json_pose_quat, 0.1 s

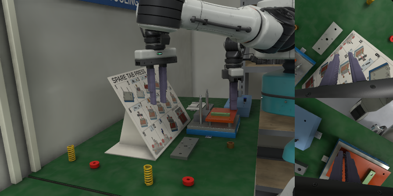R 318 -50 77, 0 -1 -100, -70 72 0, 7. L 361 340 178, 0 0 -100, 25 97 0, 26. Base. Camera -244 907 370, 74 -64 -22, -66 -75 -6
{"right": {"position": [0.318, -0.050, 0.077], "rotation": [0.001, 0.376, -0.927, 0.002], "gripper": 0.007}, "left": {"position": [0.361, 0.340, 0.178], "rotation": [0.000, 0.128, 0.992, -0.001], "gripper": 0.026}, "base": [0.000, 0.000, 0.000]}

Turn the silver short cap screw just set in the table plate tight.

{"right": {"position": [0.317, -0.049, 0.077], "rotation": [0.001, 0.145, -0.989, 0.002], "gripper": 0.000}}
